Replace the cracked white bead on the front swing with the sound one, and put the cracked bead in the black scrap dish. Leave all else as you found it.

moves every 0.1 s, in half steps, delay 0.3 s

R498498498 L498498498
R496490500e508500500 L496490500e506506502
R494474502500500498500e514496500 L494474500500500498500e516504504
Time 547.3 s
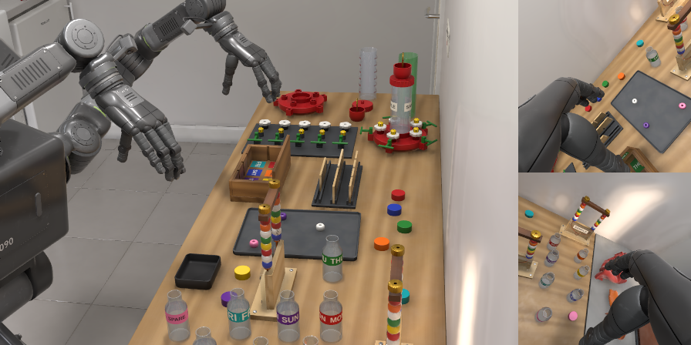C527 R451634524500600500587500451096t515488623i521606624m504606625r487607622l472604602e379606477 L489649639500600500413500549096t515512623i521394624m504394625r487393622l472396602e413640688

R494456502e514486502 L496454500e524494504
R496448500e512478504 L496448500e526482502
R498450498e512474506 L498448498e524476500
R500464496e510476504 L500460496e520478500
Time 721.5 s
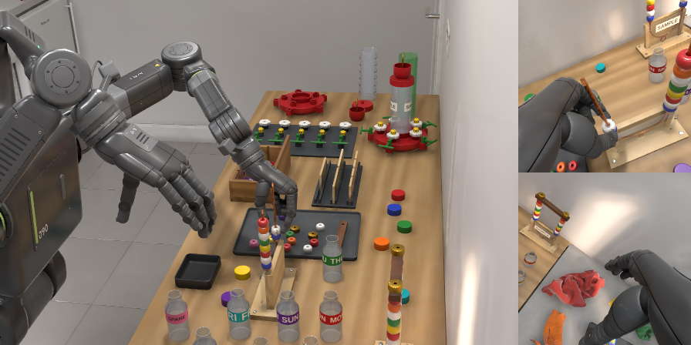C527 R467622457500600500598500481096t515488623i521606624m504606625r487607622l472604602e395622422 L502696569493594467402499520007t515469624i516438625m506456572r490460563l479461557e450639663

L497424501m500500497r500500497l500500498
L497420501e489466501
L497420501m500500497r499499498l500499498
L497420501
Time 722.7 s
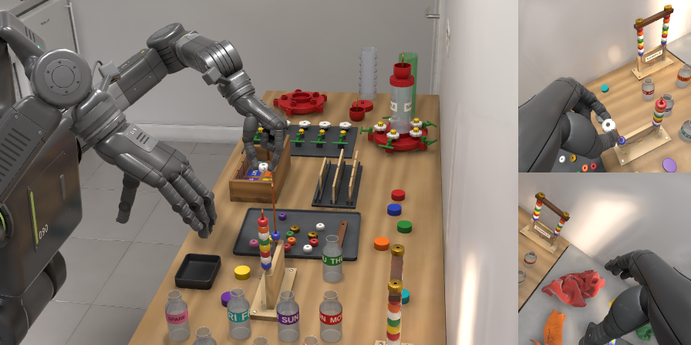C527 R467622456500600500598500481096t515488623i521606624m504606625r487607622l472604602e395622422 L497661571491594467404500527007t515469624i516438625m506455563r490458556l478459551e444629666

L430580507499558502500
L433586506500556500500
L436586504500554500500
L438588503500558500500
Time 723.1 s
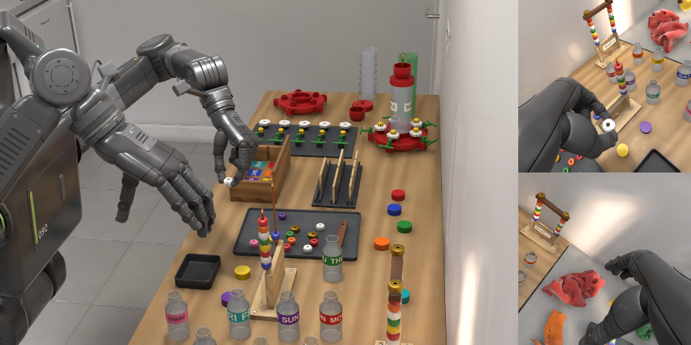C527 R466622457500600500598500481096t515488623i521606624m504606625r487607622l472604602e395622422 L478672576478594474422500562007t515469624i516438625m506455563r490458556l478459551e436638674

L445588501500558500500
L458592501500540500500e515516494
L470592503
L482574503
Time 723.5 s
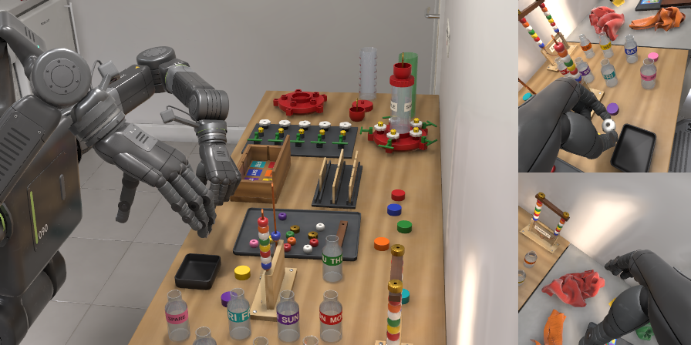C527 R466622457500600500598500480096t515488623i521606624m504606625r487607622l472604602e395622422 L464690577470594484452499588007t515469624i516438625m506455563r490458556l478459551e434645676

L491552501
L498526499
hold
hold
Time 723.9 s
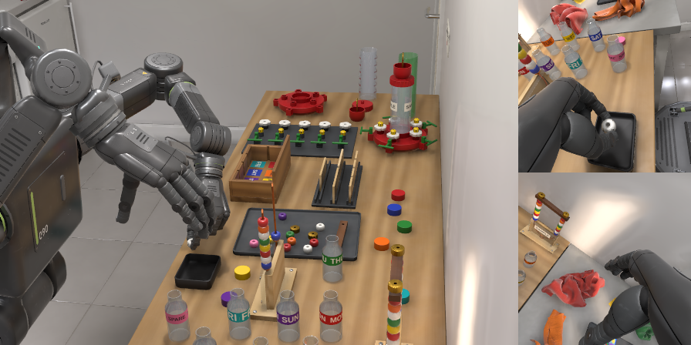C527 R467622457500600500598500480096t515488623i521606624m504606625r487607622l472604602e395622422 L457707577467594490468499595007t515469624i516438625m506455563r490458556l478459551e436649675

hold
L497520501
L497542503
L497554503
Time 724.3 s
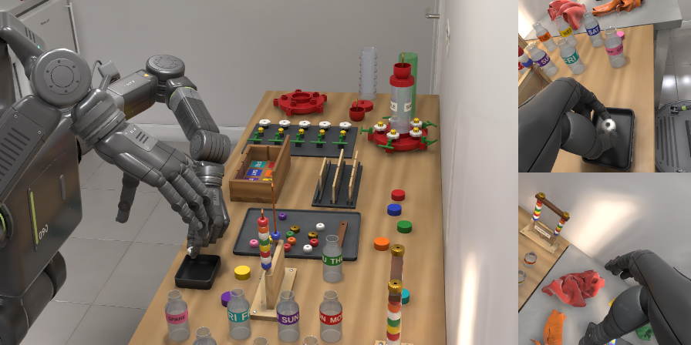C527 R466622457500600500598500481096t515488623i521606624m504606625r487607622l472604602e395622422 L457712577467594490468499595007t515469624i516438625m506455563r490458556l478459551e436650675

L499546502
L499534502
L498522499
L498510499
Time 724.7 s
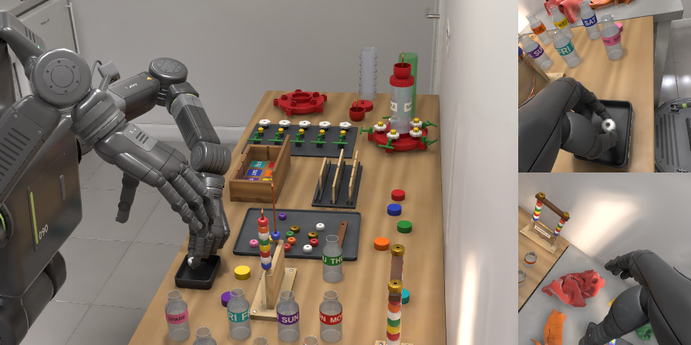C527 R466622457500600500598500481096t515488623i521606624m504606625r487607622l472604602e395622422 L457720577467594490468499595007t515469624i516438625m506455563r490458556l478459551e437652674

hold
hold
hold
Lt501494499i500506499
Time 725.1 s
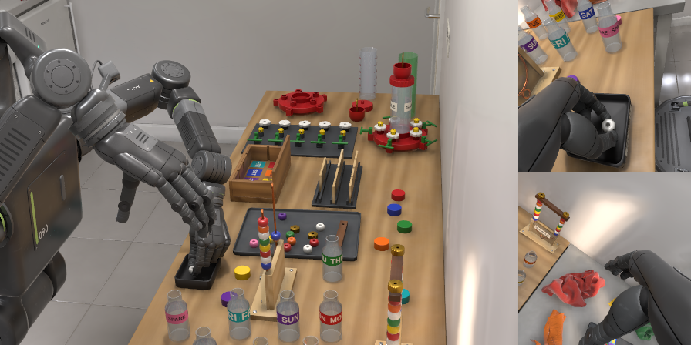C527 R466622457500600500598500481096t515488623i521606624m504606625r487607622l472604602e395622422 L457725577467594490468499595007t515469624i516438625m506455563r490458556l478459551e439654674

Lt499500500i500501500
Lt500501500i500499500
Lt500502500i500499500
Lt500502500i500498500
hold
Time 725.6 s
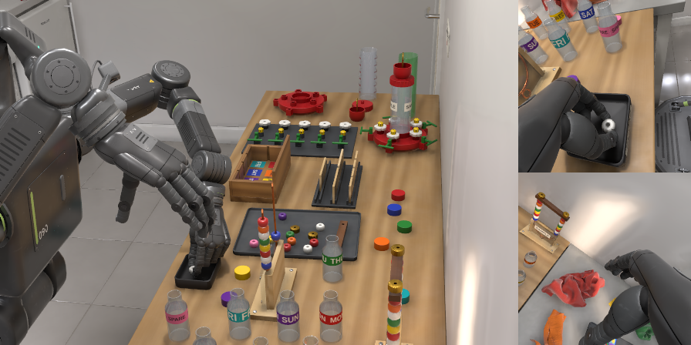C527 R466622457500600500598500481096t515488623i521606624m504606625r487607622l472604602e395622422 L457724578467594490468499595008t515469625i516437626m506455563r490458556l478459551e438654674

Lm500500501
Li500499500m500499504r500502503l501502502
Lm500500505r500502506l500502505
Li499499500m500501504r500501505l500501504
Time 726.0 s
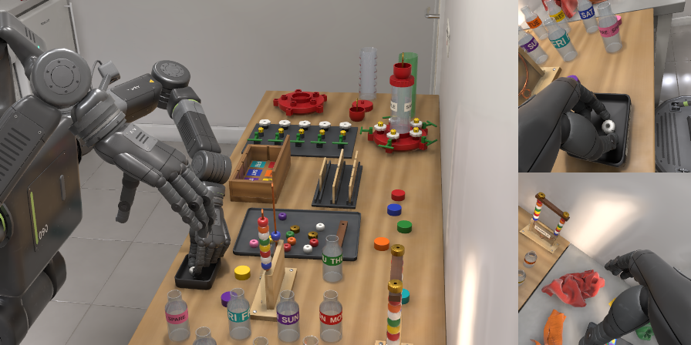C527 R466622457500600500598500481096t515488623i521606624m504606625r487607622l472604602e395622422 L457724578467594490468499595012t515472625i516435626m506455563r490458556l478459551e438654674

L500486500m500503505r500500503l500500503
L500462500m500502505r500500502l500499503
L508436507500498500500r500500502e484478510
L526422517500492500500m500500502r500500502l500500502
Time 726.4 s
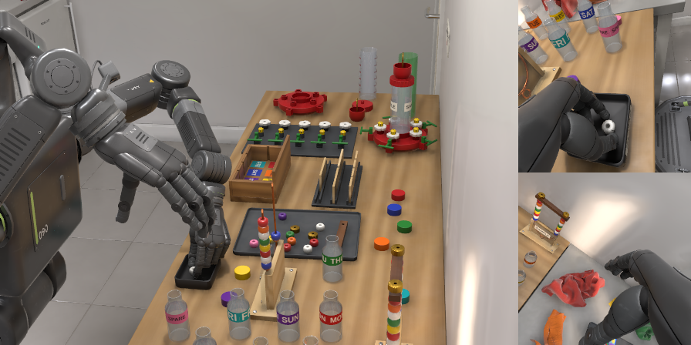C527 R466622457500600500598500481096t515488623i521606624m504606625r487607622l472604602e395622422 L457724578467594490468499595012t515472625i515434626m506456568r490460561l478461555e438654674

L551434531500480500500m500499502r500500502
L576466546500468500500r500500502
L589490556500460500500r500500502l501500501
L596498561500458500500
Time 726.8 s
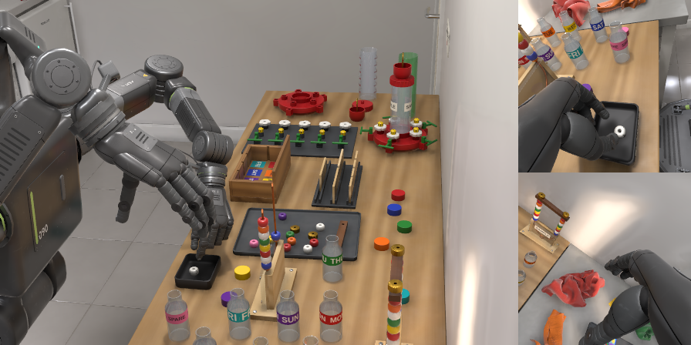C527 R466622457500600500598500481096t515488623i521606624m504606625r487607622l472604602e395622422 L460712580468594488464500593012t515472625i515434626m506458572r490460564l478460558e435651676

L596498561500458500500
L595496558500460500500m500500501l500501501
L597496559500460500500
L595498558501460498500e510492495
